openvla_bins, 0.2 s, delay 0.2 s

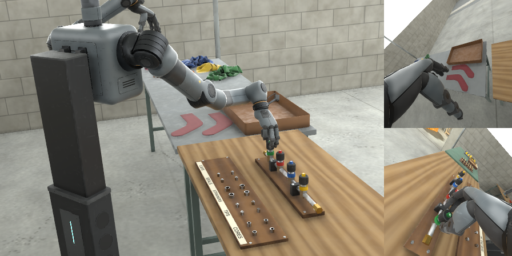R 321 58 1963, 7 94 33, 22 31 -93, 39, tips 16 19 124, 26 74 124, 6 75 124, -13 40 67. L -195 -430 2168, 7 94 33, -61 31 -73, 96, tips 17 13 122, 29 -106 123, 6 -107 125, -18 -107 121. Base. Camera 841, -7 -94 -34

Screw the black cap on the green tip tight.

128 128 128 124 74 109 104 128 128 128 128 128 128 128 128 128 128 128 128 128 128 128 128 128 128 255 128 128 128 128 128 128 128 128 128 128 128 128 128 128 128
